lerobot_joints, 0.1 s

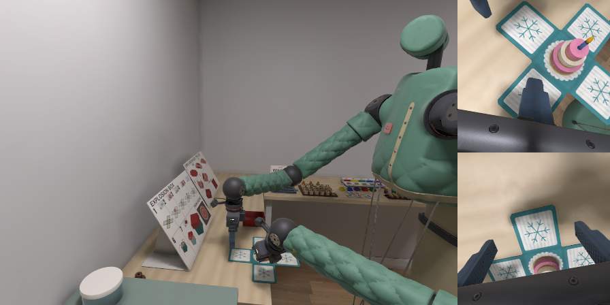R joints 47 9 -60 83 44 -101 58, 770 117 934, -1 0 -100, 0 -100 0, 108. L joints 21 51 -45 114 60 -56 -17, 661 206 911, 29 -50 -82, -87 -50 0, 0. Torso joints 881. Base. Camera 697 942 1457, 11 -97 -20, -99 -12 0
{"right_j1.pos": 47.1, "right_j2.pos": 8.6, "right_j3.pos": -59.9, "right_j4.pos": 83.3, "right_j5.pos": 44.2, "right_j6.pos": -101.3, "right_j7.pos": 58.1, "right_grip.pos": 98, "left_j1.pos": 21.5, "left_j2.pos": 51.3, "left_j3.pos": -44.9, "left_j4.pos": 114.3, "left_j5.pos": 59.6, "left_j6.pos": -56.1, "left_j7.pos": -16.8, "left_grip.pos": 0, "t1.pos": 880.5, "forward.pos": 0.0, "left.pos": 0.0, "turn_left.pos": 0.0}

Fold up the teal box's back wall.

{"right_j1.pos": 46.9, "right_j2.pos": 8.6, "right_j3.pos": -60.0, "right_j4.pos": 82.8, "right_j5.pos": 44.0, "right_j6.pos": -100.8, "right_j7.pos": 57.9, "right_grip.pos": 98, "left_j1.pos": 21.4, "left_j2.pos": 51.2, "left_j3.pos": -44.9, "left_j4.pos": 114.1, "left_j5.pos": 59.4, "left_j6.pos": -56.2, "left_j7.pos": -16.5, "left_grip.pos": 0, "t1.pos": 880.2, "forward.pos": 0.0, "left.pos": 0.0, "turn_left.pos": 0.0}
